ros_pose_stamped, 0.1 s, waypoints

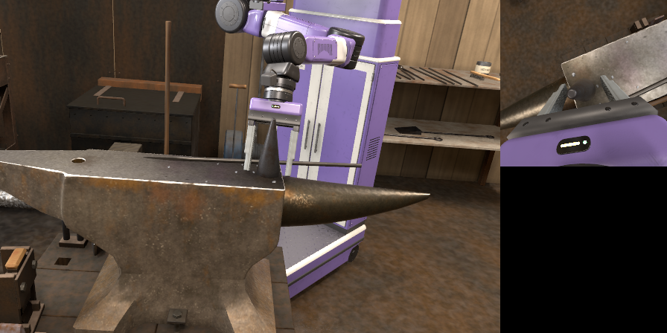R 698 509 356, 35 24 -90, 58 -81 1, 76. Camera 1385 1080 713, -69 -62 -37, -69 72 8
pose: {position: {x: 0.6976, y: 0.5090, z: 0.3557}, orientation: {x: -0.929, y: -0.299, z: -0.208, w: 0.064}}
gripper: {position: 0.0761}

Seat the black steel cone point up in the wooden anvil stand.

pose: {position: {x: 0.6972, y: 0.5093, z: 0.3539}, orientation: {x: -0.929, y: -0.300, z: -0.207, w: 0.066}}
gripper: {position: 0.0361}
